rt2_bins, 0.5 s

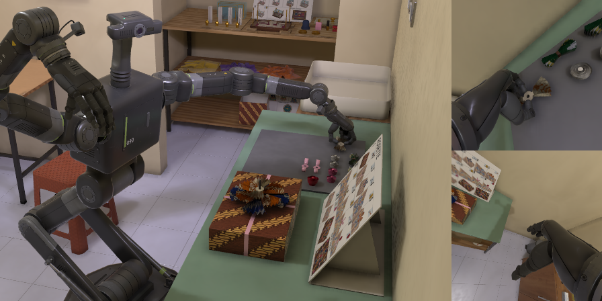R 353 -482 482, 0 0 -100, 100 0 0, 96, tips 15 -12 123, 21 106 124, 4 106 125, -13 107 122, -28 104 102. L 595 626 12, 0 0 -100, -97 -25 0, 10, tips 18 -29 107, 18 -63 108, 7 -44 68, -10 -40 60, -21 -40 55. Base. Camera 1149 -1321 977, -43 78 -45, 87 49 1

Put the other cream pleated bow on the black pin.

0 128 128 128 128 128 128 0 128 128 128 128 128 128 128 128 128 128 128 128 128 128 128 126 94 193 128 128 89 236 128 130 128 127 127 128 128 128 128 128 127 128 128 127 128 128 128 128
